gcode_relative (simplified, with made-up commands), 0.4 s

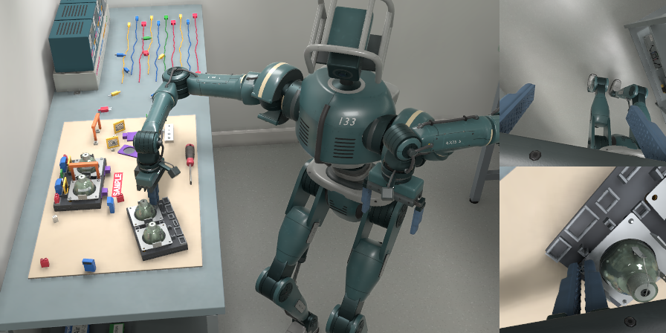R 418 -395 51, 0 0 -100, 93 38 0, 7. L 366 316 324, 0 0 -100, 0 -100 0, 110. Base. Camera 1443 740 1339, -63 -48 -61, -60 80 -1

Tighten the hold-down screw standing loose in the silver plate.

T1 G91 G1 X0.0 Y0.0 Z0.0 A0.0 B0.1 C-46.8 S0.0
